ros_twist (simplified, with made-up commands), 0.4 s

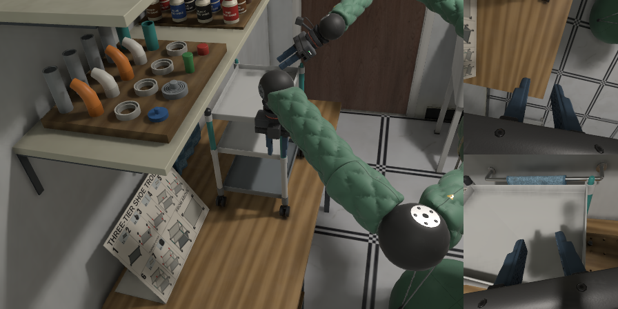R 783 -136 487, 79 28 -55, 36 -93 3, 40. L 691 332 478, 2 1 -100, -100 -1 -2, 30. Base. Camera 447 1259 1298, 29 -70 -65, -95 -30 -10

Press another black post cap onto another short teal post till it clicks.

right_twist: {linear: {x: 0.049, y: -0.247, z: 0.002}, angular: {x: 0.01, y: -0.05, z: -0.36}}
right_gripper: {position: 0.040}
left_twist: {linear: {x: 0.000, y: -0.002, z: 0.001}, angular: {x: 0.00, y: 0.00, z: 0.00}}
left_gripper: {position: 0.030}
cmd_vel: {linear: {x: 0.000, y: 0.000}, angular: {z: 0.000}}
